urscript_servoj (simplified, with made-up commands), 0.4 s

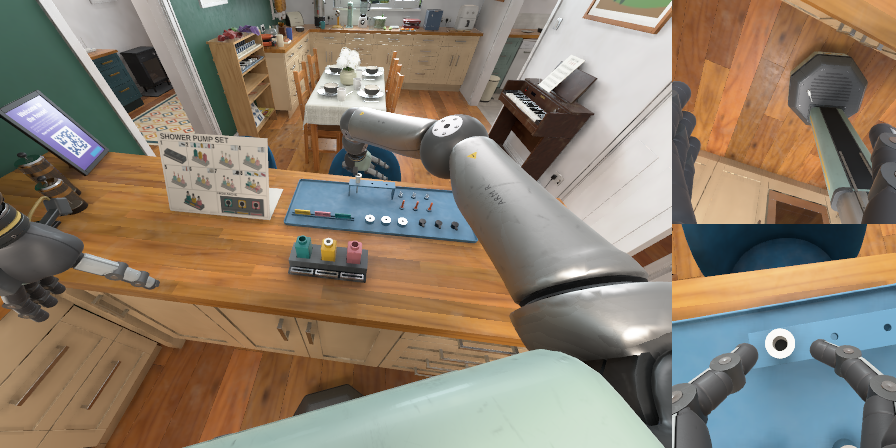R joints 96 11 -124 42 -56 -3 -118, 835 -265 1072, 50 -27 -82, -43 -90 3, 39, tips 0 -29 145, 23 102 129, 0 27 146, -23 102 129. L joints 159 61 -137 132 -84 32 -120, 376 331 1239, 0 0 -100, 0 -100 0, 126, tips 0 76 145, 23 -74 147, 0 -74 147, -23 -74 147. Torso joints 864. Base. Camera 133 -16 1588, 65 -14 -75, -22 -98 0
right: servoj([1.6746, 0.1934, -2.1581, 0.7317, -0.9704, -0.0602, -2.0534])
right: rq_move(177)
right: set_thumb([0.000, -0.029, 0.145])
right: set_index([0.023, 0.102, 0.129])
right: set_middle([0.000, 0.027, 0.146])
right: set_ring([-0.023, 0.102, 0.129])
left: servoj([2.7823, 1.0618, -2.3924, 2.3098, -1.4687, 0.5623, -2.0956])
left: rq_move(0)
left: set_thumb([0.000, 0.076, 0.145])
left: set_index([0.023, -0.074, 0.147])
left: set_middle([0.000, -0.074, 0.147])
left: set_ring([-0.023, -0.074, 0.147])
set_torso([0.864])
set_base([0.000, 0.000, 0.0000])

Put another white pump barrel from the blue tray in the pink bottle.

right: servoj([1.6602, 0.1756, -2.1662, 0.6742, -0.9480, -0.0340, -2.0777])
right: set_index([0.023, 0.102, 0.130])
right: set_ring([-0.023, 0.103, 0.130])
left: servoj([2.7817, 1.0618, -2.3929, 2.3087, -1.4685, 0.5625, -2.0965])
set_base([0.000, 0.000, 0.0001])
